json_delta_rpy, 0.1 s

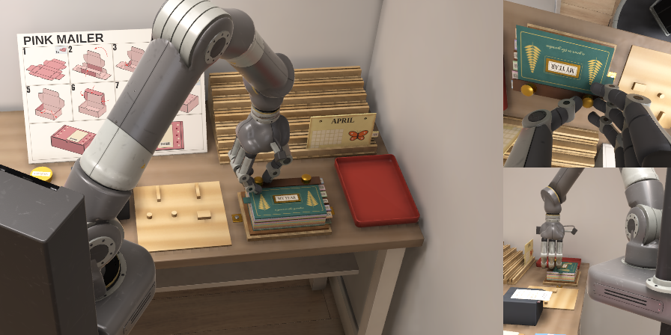R 549 -135 85, 0 0 -100, -68 74 0, 18, tips 0 -20 176, 30 14 177, 0 21 178, -30 13 177. Base. Camera -728 -589 1363, 69 26 -68, 40 -91 6

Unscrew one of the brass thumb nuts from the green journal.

{"arm": {"position": {"x": -0.4, "y": -0.2, "z": -0.1}, "rotation": {"roll": 0.0, "pitch": 0.0, "yaw": -7.5}, "grip": 0.15, "thumb": {"thumb_x": 0.0, "thumb_y": -1.5, "thumb_z": 0.2}, "index": {"index_x": 0.0, "index_y": 1.5, "index_z": 0.0}, "middle": {"middle_x": 0.0, "middle_y": 1.8, "middle_z": 0.1}, "ring": {"ring_x": 0.0, "ring_y": 1.5, "ring_z": 0.0}}}
